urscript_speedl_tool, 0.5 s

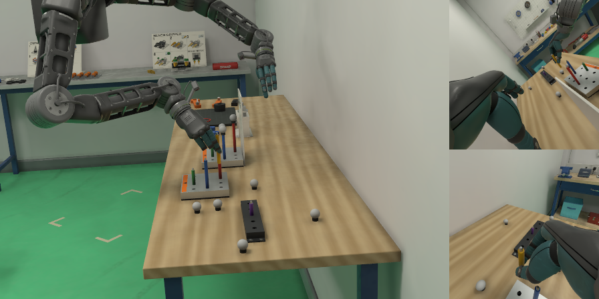R -48 440 1612, 50 85 15, 28 0 -96, 0, tips 15 36 124, 16 56 125, 7 45 63, -10 43 56. L 119 342 1937, 8 93 -35, 3 34 94, 96, tips 15 12 123, 21 -106 124, 4 -106 125, -13 -107 122. Camera 585, -2 27 96, 100 6 0

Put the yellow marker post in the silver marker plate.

speedl(in_tool([-0.049, -0.209, 0.067, 0.00, 0.00, 0.00]), a=5) # right
rq_move(255) # right
set_thumb([0.000, 0.000, 0.000]) # right
set_index([0.000, 0.000, 0.000]) # right
set_middle([0.000, 0.000, 0.000]) # right
set_ring([0.000, 0.000, 0.000]) # right
speedl(in_tool([0.000, 0.000, 0.000, 0.00, 0.00, 0.00]), a=5) # left
rq_move(0) # left
set_thumb([0.000, 0.000, 0.000]) # left
set_index([0.000, 0.000, 0.000]) # left
set_middle([0.000, 0.000, 0.000]) # left
set_ring([0.000, 0.000, 0.000]) # left
